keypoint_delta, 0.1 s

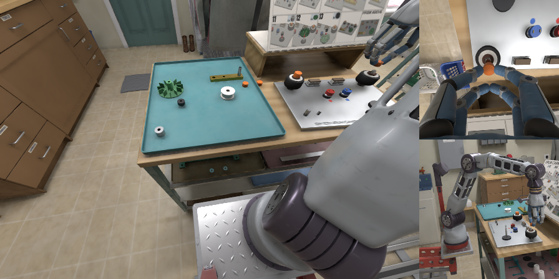R 557 221 494, -1 100 0, -100 -1 -8, 17, tips 18 -16 146, 18 16 146, -18 7 143, -18 -6 143. Base. Camera 317, 0 81 58, 100 0 0

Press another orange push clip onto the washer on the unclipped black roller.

R502511492485499499515499502t500509497i500487495m500497499r500502499 B500500500
